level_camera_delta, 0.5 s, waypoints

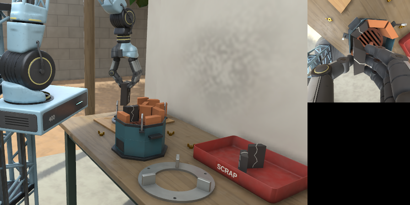R -110 271 1326, 8 100 -2, 98 -8 -20, 20, tips 0 -21 174, 30 22 177, 0 22 177, -30 22 177. Base. Camera 576, 1 26 97, 100 -5 0

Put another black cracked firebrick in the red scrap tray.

R692485488500500500485t500522491i500487496m500487496r500487496 B500500500
